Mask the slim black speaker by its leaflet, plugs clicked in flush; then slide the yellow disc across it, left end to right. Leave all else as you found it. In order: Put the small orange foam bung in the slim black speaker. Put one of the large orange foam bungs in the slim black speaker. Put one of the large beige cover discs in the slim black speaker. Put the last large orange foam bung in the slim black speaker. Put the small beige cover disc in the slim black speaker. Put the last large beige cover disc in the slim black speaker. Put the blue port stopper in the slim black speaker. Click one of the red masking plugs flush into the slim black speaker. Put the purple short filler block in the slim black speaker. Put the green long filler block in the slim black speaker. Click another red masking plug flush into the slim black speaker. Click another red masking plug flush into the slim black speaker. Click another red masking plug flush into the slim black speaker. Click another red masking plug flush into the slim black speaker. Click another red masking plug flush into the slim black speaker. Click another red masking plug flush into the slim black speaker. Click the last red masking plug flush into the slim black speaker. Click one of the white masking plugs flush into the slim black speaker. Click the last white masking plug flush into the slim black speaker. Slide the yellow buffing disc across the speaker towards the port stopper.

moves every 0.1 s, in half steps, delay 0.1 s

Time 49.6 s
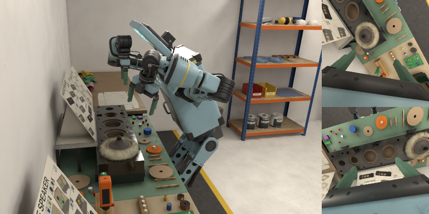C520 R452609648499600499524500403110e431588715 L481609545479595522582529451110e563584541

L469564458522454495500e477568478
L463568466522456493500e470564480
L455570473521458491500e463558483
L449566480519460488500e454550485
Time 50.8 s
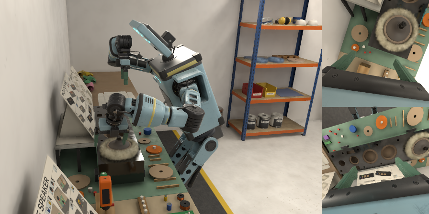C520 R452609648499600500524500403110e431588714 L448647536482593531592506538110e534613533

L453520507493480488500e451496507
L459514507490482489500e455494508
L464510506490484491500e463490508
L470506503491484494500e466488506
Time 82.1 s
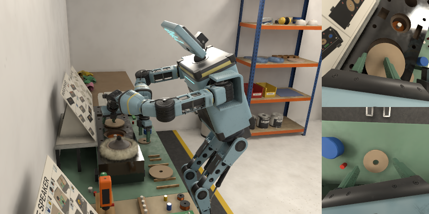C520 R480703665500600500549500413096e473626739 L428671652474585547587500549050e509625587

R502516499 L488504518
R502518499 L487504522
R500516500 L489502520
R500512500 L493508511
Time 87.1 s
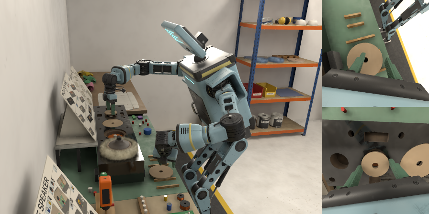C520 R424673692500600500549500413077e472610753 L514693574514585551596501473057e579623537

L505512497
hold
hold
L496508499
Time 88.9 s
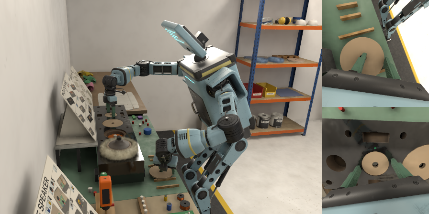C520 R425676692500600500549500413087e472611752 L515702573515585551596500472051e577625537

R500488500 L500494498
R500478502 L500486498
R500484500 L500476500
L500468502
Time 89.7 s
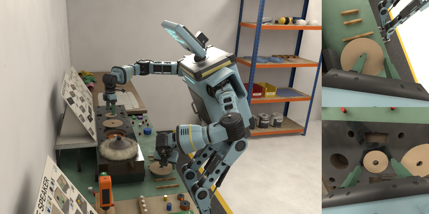C520 R424673692500600500549500413087e472610753 L515695573515585551596500472050e579623537

L500500500
hold
R504498499 L500494502
R525492500 L497466503
R550486504 L496436509
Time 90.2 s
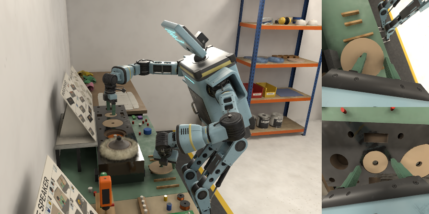C520 R425672692500600500549500413087e472610753 L515693573515585551596500472050e579623537

R579488506 L490416524
R599496507500500500484e512490554 L483410537
R609500507e513490550 L474416549
R610502505e513496542 L465426562502498500500
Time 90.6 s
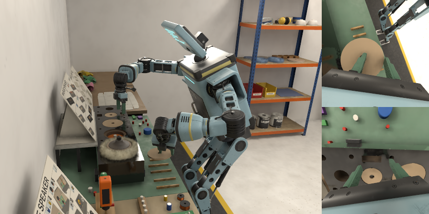C520 R444671693499600500549500413071e474608763 L512676579515585550596500472050e579619536

R608510505e511502531 L455436569
R607522507e509508525 L448448574
R601540507 L439462574e415506519
R591556505500502498500 L432474572
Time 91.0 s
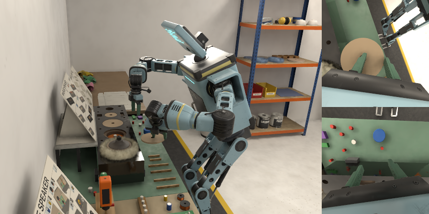C520 R467674694499600500549500413071e476608770 L502663594515585551596500473050e568620538

R575574503 L422484568
R559586504 L415494562
R536584502 L411498553
R518572500 L409504546
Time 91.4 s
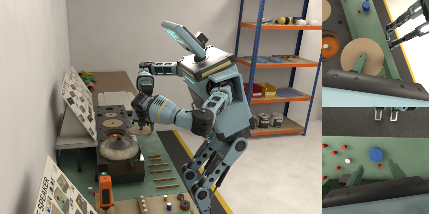C520 R482690695500600500548500412071e477617771 L485660608515585551596499472050e547622545

R506542499 L405512537
R502514500 L403520528
L403526520e427498567
L407534513
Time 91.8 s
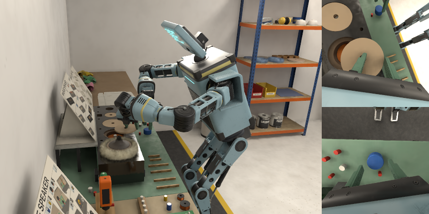C520 R484698695500600500548500412071e477623770 L464662616515584551596499472050e529624558

L429538506
L454540502498500501500
L478526497
hold
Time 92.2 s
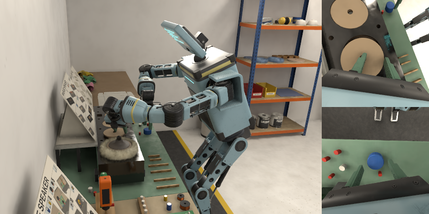C520 R484698695500600500548500412071e477623770 L450670618515585551596499472050e517625571

L499502498
hold
hold
R500508500 L502502509
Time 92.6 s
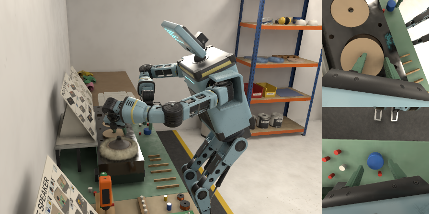C520 R484698695500600500548500412071e478623770 L450670618515585551596500473050e517625572

R500518500502500500500e497502493 L504502517
R500522500 L504502519
R500522500 L504504517
R500516498 L501510513
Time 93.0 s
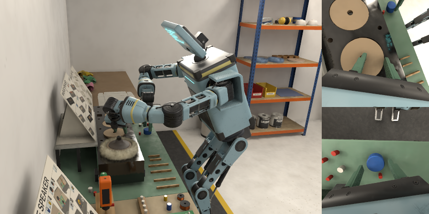C520 R484701695500600500548500412071e477624769 L451671621515585551596500473050e517625572

R500508500 L501514504
R500504500
hold
L500500500
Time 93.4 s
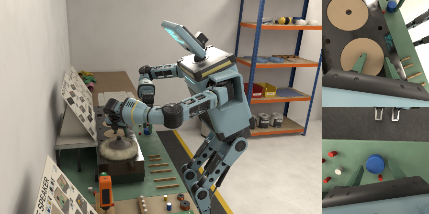C520 R484703695500600500548500412071e477625769 L451673622515585551596500473050e517627573

hold
R500500500500500500460 L500500500500500500510
R500500500500500500460 L500500500500500500507
R500500500500500500460
R500500500500500500460
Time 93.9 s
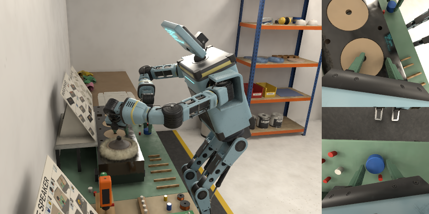C520 R484703695500600500548500412054e477625769 L451673622515585551596500473058e517627573

R500498500500500500490 L500498500
R500492500500500500490 L500488500
R500484500500498500490 L498478500
R500474500498498500490 L498482500
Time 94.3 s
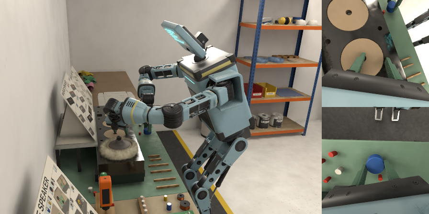C520 R484703695500600500548500412049e477625769 L451672622515585551596500473057e517626573

R500468500
R500472500
R500482500
R500492500
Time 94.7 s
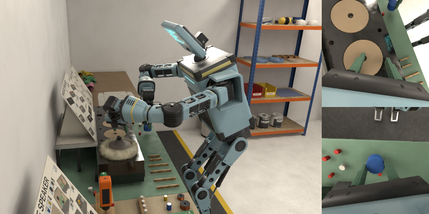C520 R484697695500600499549500413048e477622770 L451670622515585551596500473057e517625572

hold
hold
R488466505 L508486520493506503500
R473432510e501456515 L517476543488514505500
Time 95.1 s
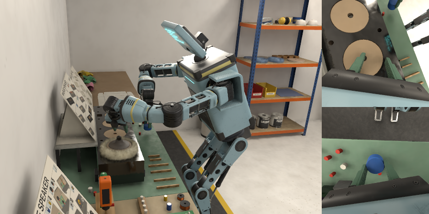C520 R484696695500600500549500413048e477622770 L451670622515585551596500473057e517625573

R457416517e504446519 L522480563484520507500
R442418521e507452522 L526494572480524508471
R430422525e509458523 L527498576479526509500
R424428527e508462518 L527500576479526511500
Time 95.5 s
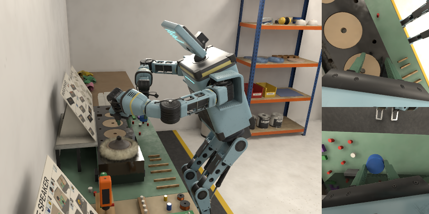C520 R475679699500600500549500413048e478612775 L455666634517591538591500459050e513622576

R419436530 L525502576481526512500e473480543
R412446533 L525504576481528512500
R406464533 L525502578480528514500
R401484536 L525506578482526514500
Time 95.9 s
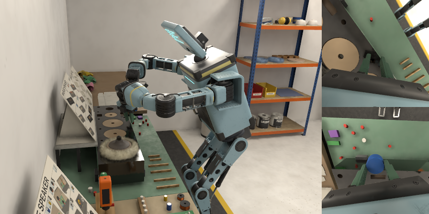C520 R457665705500600500549500413048e480605779 L461667651514597520581500442028e508618586

R397496535 L525510578484526515500
R397500535 L525514578484526517500
R399504536500502500500e488500472 L523518577486526517500
R403510535e486500466 L523528577486526517500
